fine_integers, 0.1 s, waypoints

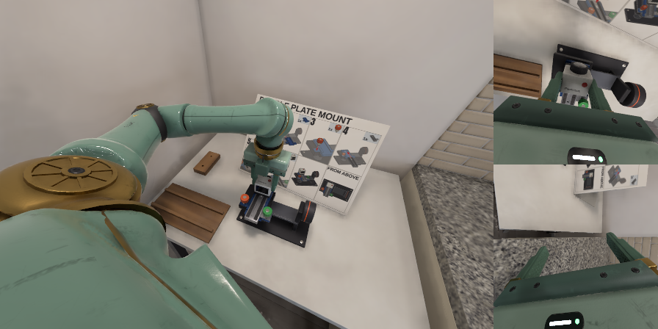R 470 -231 228, 42 61 -67, 53 43 73, 110. L 392 271 132, -1 0 -100, 39 -92 0, 47. Base. Head 46 44. Camera 118 59 541, 50 52 -70, 72 -69 0
46969,-23056,22831,10570,25097,11927,11000,39152,27133,13229,-30787,-6252,103,4735,0,0,0,8077,7696

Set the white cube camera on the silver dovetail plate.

47035,-23053,22821,10614,25064,11976,11000,39109,27190,13139,-30951,-5041,-5,3536,-5,8,4,7974,7614
